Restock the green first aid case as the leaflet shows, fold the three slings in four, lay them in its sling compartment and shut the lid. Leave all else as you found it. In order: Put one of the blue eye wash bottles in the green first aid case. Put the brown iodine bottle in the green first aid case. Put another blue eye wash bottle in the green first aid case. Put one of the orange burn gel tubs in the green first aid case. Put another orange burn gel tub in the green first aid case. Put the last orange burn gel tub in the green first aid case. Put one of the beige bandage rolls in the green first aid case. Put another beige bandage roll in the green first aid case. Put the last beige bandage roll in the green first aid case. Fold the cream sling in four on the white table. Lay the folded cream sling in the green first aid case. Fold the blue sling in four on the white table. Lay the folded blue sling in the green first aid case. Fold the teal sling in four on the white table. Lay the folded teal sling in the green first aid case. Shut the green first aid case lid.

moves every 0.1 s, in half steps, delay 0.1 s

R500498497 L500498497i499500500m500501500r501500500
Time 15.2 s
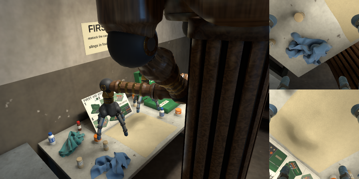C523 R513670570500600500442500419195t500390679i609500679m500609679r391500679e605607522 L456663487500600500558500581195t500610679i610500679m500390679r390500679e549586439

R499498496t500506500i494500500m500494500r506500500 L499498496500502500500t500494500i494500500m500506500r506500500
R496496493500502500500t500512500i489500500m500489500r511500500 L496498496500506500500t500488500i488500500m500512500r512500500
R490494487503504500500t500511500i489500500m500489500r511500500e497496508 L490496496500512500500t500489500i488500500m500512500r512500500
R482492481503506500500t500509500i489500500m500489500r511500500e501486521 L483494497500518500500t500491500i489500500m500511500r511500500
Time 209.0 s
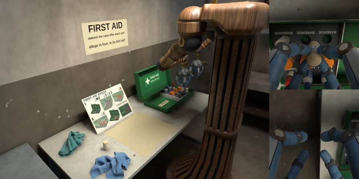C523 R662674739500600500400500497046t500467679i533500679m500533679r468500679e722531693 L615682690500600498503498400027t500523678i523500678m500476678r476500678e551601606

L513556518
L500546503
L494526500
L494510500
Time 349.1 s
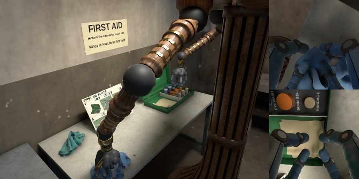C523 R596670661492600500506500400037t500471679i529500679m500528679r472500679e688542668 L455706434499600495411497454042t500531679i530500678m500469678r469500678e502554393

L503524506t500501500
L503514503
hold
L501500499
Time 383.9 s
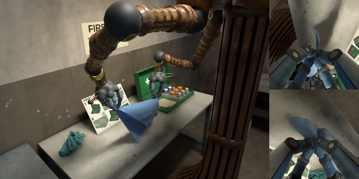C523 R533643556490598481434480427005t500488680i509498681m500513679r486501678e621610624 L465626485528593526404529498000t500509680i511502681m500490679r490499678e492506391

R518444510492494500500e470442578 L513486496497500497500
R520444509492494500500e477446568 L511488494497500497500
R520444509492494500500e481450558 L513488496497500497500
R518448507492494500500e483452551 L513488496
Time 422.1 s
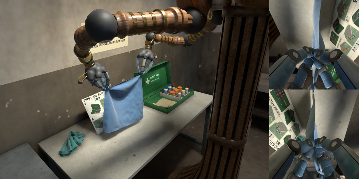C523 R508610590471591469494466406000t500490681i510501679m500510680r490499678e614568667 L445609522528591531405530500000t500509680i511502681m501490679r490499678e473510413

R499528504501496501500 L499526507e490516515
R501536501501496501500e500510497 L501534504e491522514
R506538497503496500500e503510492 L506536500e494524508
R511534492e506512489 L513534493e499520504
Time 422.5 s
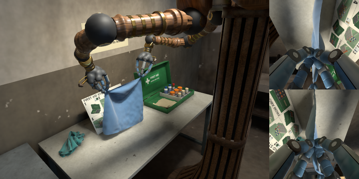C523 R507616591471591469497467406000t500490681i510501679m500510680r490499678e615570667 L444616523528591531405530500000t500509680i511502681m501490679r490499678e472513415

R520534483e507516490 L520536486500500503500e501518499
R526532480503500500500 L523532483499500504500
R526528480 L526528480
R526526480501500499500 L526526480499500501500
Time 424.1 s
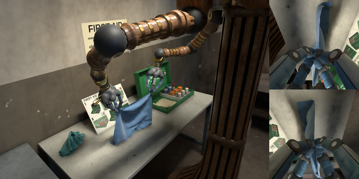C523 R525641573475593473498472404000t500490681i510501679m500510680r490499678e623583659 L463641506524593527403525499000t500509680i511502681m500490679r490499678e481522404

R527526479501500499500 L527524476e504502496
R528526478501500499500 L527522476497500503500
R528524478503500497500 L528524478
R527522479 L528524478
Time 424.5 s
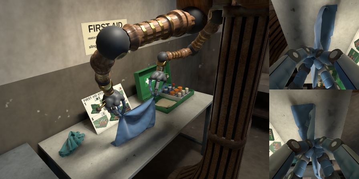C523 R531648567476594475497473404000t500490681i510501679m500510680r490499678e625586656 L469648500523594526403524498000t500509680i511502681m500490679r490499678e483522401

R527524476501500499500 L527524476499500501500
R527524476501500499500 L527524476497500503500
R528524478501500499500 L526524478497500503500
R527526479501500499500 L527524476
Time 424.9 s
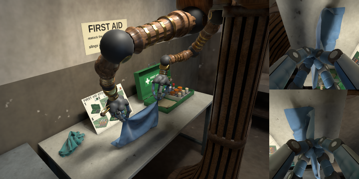C523 R536653563477594476497474403000t500490681i510501679m500510680r490499678e626589654 L474653496522594525403523498000t500509680i511502681m500490679r490499678e486525398

R527526479503500497500 L528524478497500503500e507506493
R528524478 L528524478
R527524476501500499500 L526522478
R526524478501500499500 L527524476497500503500
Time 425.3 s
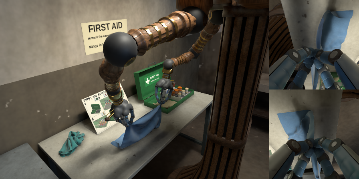C523 R543660557479595477496476403000t500490681i510501679m500510680r490499678e626591651 L481660490520595523402521498000t500509680i511501681m500490679r490499678e489527396

R527524479501500499500 L527524476
R528524478501500499500e504516484 L528524478
R528524478503500497500e503516483 L527522479497500503500
R526522480e500512486 L524520479
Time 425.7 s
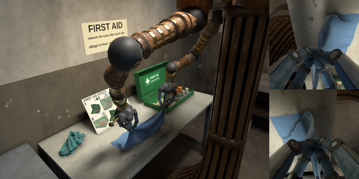C523 R548665552480596478496477403000t500490681i510501679m500510680r490499678e628594649 L486665485519595523402520497000t500509680i511501681m500490679r490499678e492530393

R521518485e500508489 L520518483
R514514489 L516514487
R510508493 L510506493499500501500
hold
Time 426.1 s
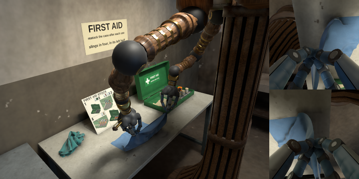C523 R552670548481596479496478403000t500490681i510501679m500510680r490499678e628596646 L490670481518596522402519497000t500509680i511501681m500490679r490499678e495533391

hold
hold
hold
hold
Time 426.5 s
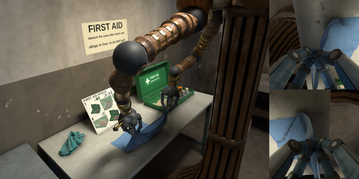C523 R552670548481596479496478403000t500490681i510501679m500510680r490499678e628597646 L491670481518596521402519497000t500509680i511501681m500490679r490499678e496533391

hold
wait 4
R500502503501500499500 L499500501
R496504504 L494502503
R487506507501498499500 L487506507497498500500
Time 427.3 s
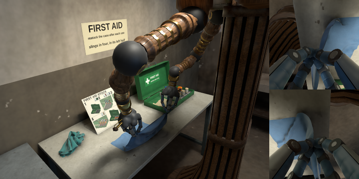C523 R552670548481596480496478402000t500490681i510501679m500510680r490499678e628597646 L490670481518596521402519497000t500509680i511501681m500490679r490499678e495533391

R482508510 L482508513496498501500
R476512515503498500500 L476510515497496503500
R472512517503498500500 L473512515497496503500
R472512517501498499500 L473512515497496503500
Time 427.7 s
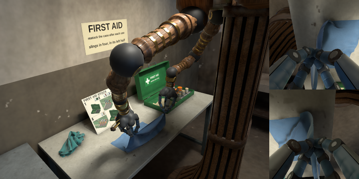C523 R548672550482596480496479402000t500490681i510501679m500510680r490499678e625597645 L487672483518596520402519496000t500509680i511501681m500490679r490499678e493535394

R473512515503498497500 L473512515497496503500
R472514517e482506490 L473514515496496501500e497532514
R472516517503500500500 L472514517496496501500e508546509
R474516517503500500500 L474514517497496503500e501540516
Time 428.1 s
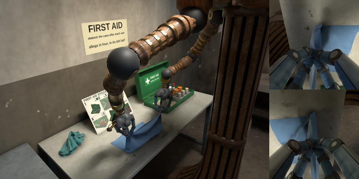C523 R541675553484597482498481402000t500490681i510501679m500510680r490499678e620597644 L480675486516597518402518492000t500509680i511501681m500490679r490499678e490540398

R476516518503500497500 L476516518496496504500
R476518521 L477518520494496503500
R476520521500502497500 L479520521496496501500
R480522522500504497500 L480522522496496501500
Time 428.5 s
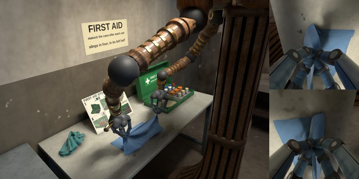C523 R534680557486598484498483401000t500490681i510501679m500510680r490499678e616597642 L473680491515598515402517488000t500509680i511501681m500490679r490499678e488547402

R481520521500504497500 L481520521496494501500
R480520520501502496500 L481518521496494501500
R480522520501502496500 L483520520496496501500
R480522522500504497500 L480522520494496503500
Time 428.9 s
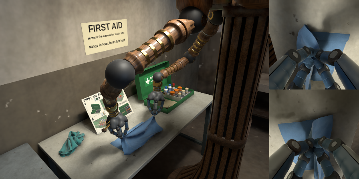C523 R528685562489598484495484401000t500490681i510501679m500510680r490499678e613598641 L468685496514598513403517484000t500509680i511501681m500490679r490499678e485551409

R479520524500504497500 L480522520494494503500
R480520522500502497500 L483520523494494500500
R481522521500504497500 L481520521494496500500
R483524520501504496500 L481522521496496501500
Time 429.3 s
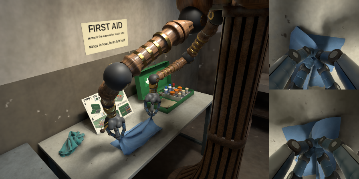C523 R523690567492598484492484402000t500490681i510501679m500510680r490499678e610598640 L463691500514598510403516480000t500509680i511501681m500490679r490499678e482556416

R481524521501504496500 L483524520496494501500
R481526518501504496500 L483526517494494503500
R484526518 L486526517494494503500
R486528517500504497500 L483524517496494501500
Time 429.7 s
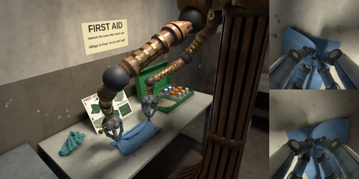C523 R519695571495599485489485402000t500490681i510501679m500510680r490499678e606598637 L459696504514599507404516476000t500509680i511501681m500490679r490499678e479561424

R484528518501506496500 L484526518496494501500
R486528517 L486526517494494503500
R484526518501504499500 L486526517494494503500
R486528517503504497500 L486526517496494504500
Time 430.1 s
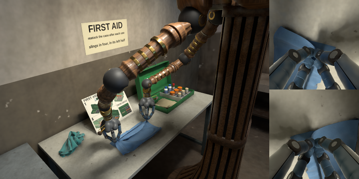C523 R515702574498599486485485402000t500490681i510501679m500510680r490499678e602599634 L455702507514599504405514471000t500509680i511501681m500490679r490499678e478566432

R487528515504504496500 L487526515496494504500
R487526513504506496500 L490526513496496504500e494514540
R490522510503506497500 L493522510496496504500
R496516507 L493514507496496504500
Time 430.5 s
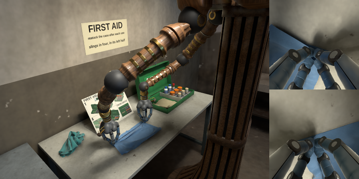C523 R511709577500599487482488402000t500490681i510501679m500510680r490499678e596599630 L451709511512599502407512467000t500509680i511501681m500490679r490499678e477570440

R500508506503502500500 L497508506
R501504504
hold
hold
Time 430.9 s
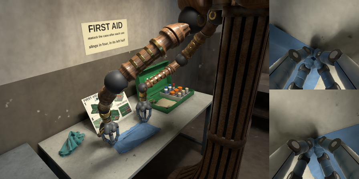C523 R509712579501599489479489403000t500490681i510500679m500510680r490499678e595600628 L450712512511599500407510465000t500509680i511501681m500490679r490499678e477571443

hold
Le514520497
Le528536489
Le534540489
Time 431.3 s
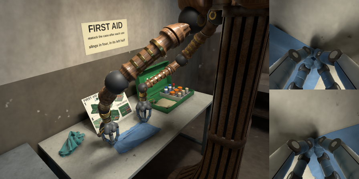C523 R509712579501599489479489403000t500490681i510500679m500510680r490499678e595600628 L450712512510599500407510465000t500509680i511501681m500490679r490499678e478573442

Le534540492
Le534540495
Le534540497
Le534538500
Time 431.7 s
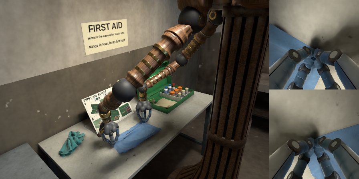C523 R509712579501599489479489403000t500490681i510500679m500510680r490499678e595600628 L450712512511599500407510465000t500509680i511501681m500490679r490499678e486582439

Le535538502
Le537538506
Le537538509
Le535536510
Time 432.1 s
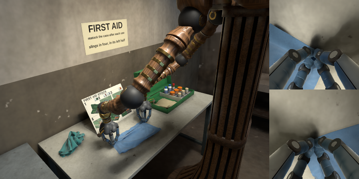C523 R509712579501599489479489403000t500490681i510500679m500510680r490499678e595600628 L450712512511599500407510465000t500509680i511501681m500490679r490499678e495590438

Le535536513
Le535534516
Le534532517
Le534532520
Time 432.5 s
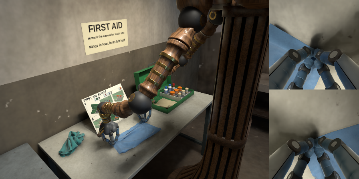C523 R509712579501599489479489403000t500490681i510500679m500510680r490499678e595600628 L450712512511599500407510465000t500509680i511501681m500490679r490499678e503598440

Le535532521
Le532530524
Le531528526
Le531526528
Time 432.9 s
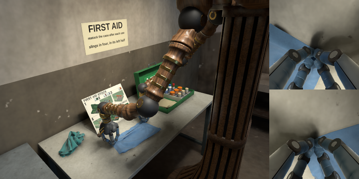C523 R509712579501599489479489403000t500490681i510500679m500510680r490499678e595600628 L450712512511599500407510465000t500509680i511501681m500490679r490499678e512605443

Le529524530
Le527522530
Le527522530
Le525520531
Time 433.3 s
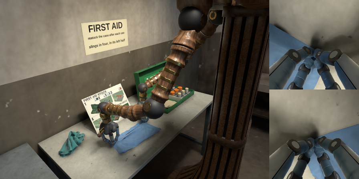C523 R509712579501599489479489403000t500490681i510500679m500510680r490499678e595600628 L450712512511599500407510465000t500509680i511501681m500490679r490498678e519610449

Le524518533
Le521516533
Le520514531
Le517512531
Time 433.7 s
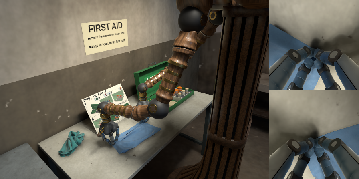C523 R509712579501599489479489403000t500490681i510500679m500510680r490499678e595600628 L450712512511599500407510465000t500509680i511501681m500490679r490498678e526615455

Le517510531
Le514510528
Le513508527
Le510506527
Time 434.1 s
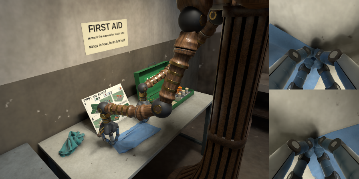C523 R509712579501599489479489403000t500490681i510500679m500510680r490499678e594600628 L450712512511599500407510465000t500509680i511501681m500490679r490498678e531618462

Le508504526
Le507504521
Le506504520
Le504504521
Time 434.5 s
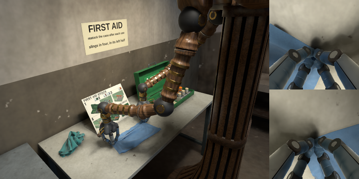C523 R509712579501599489479489403000t500490681i510500679m500510680r490499678e594600628 L450712512511599500407510465000t500509680i511501681m500490679r490498678e534619467

Le503502520
Le503502517
Le503502517
hold
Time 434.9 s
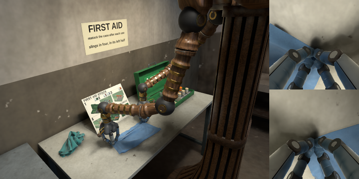C523 R509712579501599489479489403000t500490681i510500679m500510680r490499678e594600628 L450712512511599500407510465000t500509680i511501681m500490679r490498678e536620472

Le501500516
hold
L503500500e501500516
Le500500517
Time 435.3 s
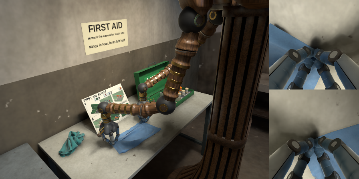C523 R509712579501599489479489403000t500490681i510500679m500510680r490499678e594600628 L450712513511599500407510465000t500509680i511501681m500490679r490498678e538621475

hold
Le499500513
hold
Le500500514
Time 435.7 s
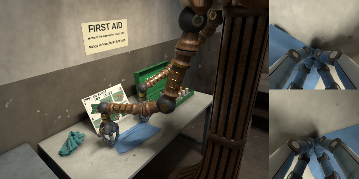C523 R509712579501599489479489403000t500490681i510500679m500510680r490499678e594600628 L450712512511599500407510465000t500509680i511501681m500490679r490498678e539621477

R506498500 L503496497
R509494497500498500500 L506492497
R513488493501498501500 L509484492501502501500
R517478489501496504500 L516476487504504501500
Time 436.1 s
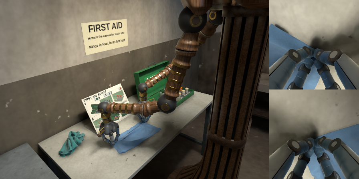C523 R509711579501599489479489403000t500490681i510501679m500510680r490499678e595600629 L450712512510599500407510465000t500509680i511501681m500490679r490498678e540621479

R521468482500496506500 L520468483504506501500
R526464480500496506500 L524462479506506500500
R528462480500494506500 L523458478507508501500
R527460479501494507500 L524460479507508501500
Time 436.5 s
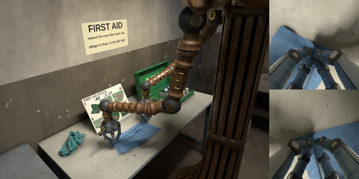C523 R513706576498599489482489402000t500490681i510501679m500510680r490499678e601600632 L453706509509600503406510468000t500509680i511501681m500490679r490498678e547623478

R527460479503494506500 L526460478506508500500
R527462479501494504500 L524460476506508500500
R527462476499494504500 L527462476506508500500
R531464475499496504500 L528464475504506499500
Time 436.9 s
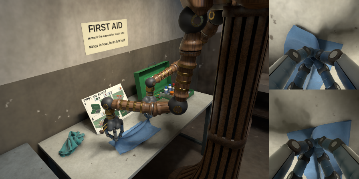C523 R519696570493599490488489401000t500490681i510501679m500510680r490499678e606599636 L459696504508599508404510475000t500509680i511501681m500490679r490498678e555624477

R531468475499496501500 L530466473503506497500
R533470473497496500500 L531468472
R536474471497496500500 L533472471500506497500
R536474471499496499500 L531474469500506497500
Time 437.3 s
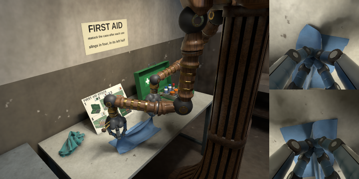C523 R526689565491599488492487401000t500490681i510501679m500510680r490499678e610599638 L465689498509599510403511480000t500509680i511501681m500490679r490498678e562624477

R534476469499496499500 L533476468499504496500
R533476471496498499500 L534476469499504496500
R536476471497498497500 L534476469499506496500
R537474472499496499500 L534474469499504496500
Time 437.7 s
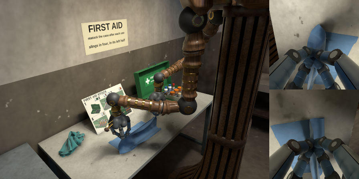C523 R533683558491599486494485401000t500490681i510501679m500510680r490499678e613599639 L472683491512599510402513483000t500509680i511501681m500490679r490498678e568624477

R536476471496496499500 L534476469499504496500
R536478471 L534478469499506496500
R537482469497496497500 L534484466499506496500
R540492466 L537492466499504496500e520498489
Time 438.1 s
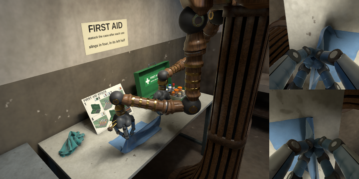C523 R541678551492598484496483401000t500490681i510501679m500510680r490499678e615599640 L480678485514599509402515487000t500509680i511501681m501490679r490498678e573624477

R537500466497496497500 L537500466497504497500e523498475
R536508468499496496500 L534508469497506497500e524498468
R534514469499496496500 L533516471e524496465
R534520469499496496500 L533518471497504500500e527494465
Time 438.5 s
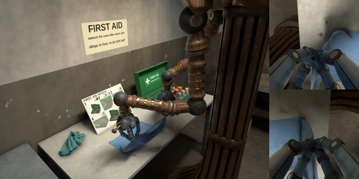C523 R549678544495598482498482402000t500490681i510501679m500510680r490499678e616600639 L488678477517598507402517490000t500509680i511501681m501490679r490498678e579624473

R536520471500496497500 L536520468496504499500e529494463
R537520469500496497500 L536520468496504499500e527492465
R534522469499496496500 L534522469496504499500e527492465
R534524469499494496500 L534524469497504500500e527490465
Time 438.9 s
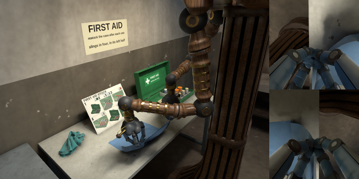C523 R556683537498598482501482402000t500490681i510501679m500510680r490499678e616603636 L495683471518598504402518492000t500509680i511501681m501490679r490498678e586622465

R534526472 L533526471497504500500e527490465
R533528473500496497500 L531528472497504500500e526488463
R531530475499494496500 L531530475497506500500e524486462
R530532473 L530532476497506500500e523486458
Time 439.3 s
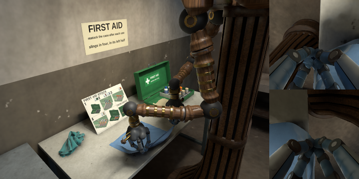C523 R563688532500598481503481402000t500490681i510501679m500510680r490499678e617605632 L502688465519598501402519495000t500509680i511502681m501490679r490498678e593620457

R528534475499496499500 L528534475499504501500e519484453
R528534478500494497500 L528534475499504501500e519484456
R527534479 L527532476499504501500e517484463
R524530479499496499500 L524528479499504501500e513486465
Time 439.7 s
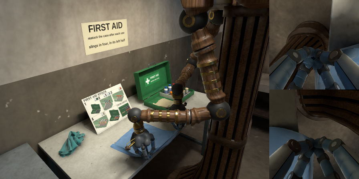C523 R569695526503598480507480402000t500490681i510501679m499510680r490499678e617607628 L508696459519598499402519498000t500509680i511502681m501490679r490498678e598616447

R523524483499496499500 L521522482499504501500e509484460
R516516490 L516516487499502501500e503488466
R509510494501498499500 L509510492499502501500e499492476
R506504497 Le499496487
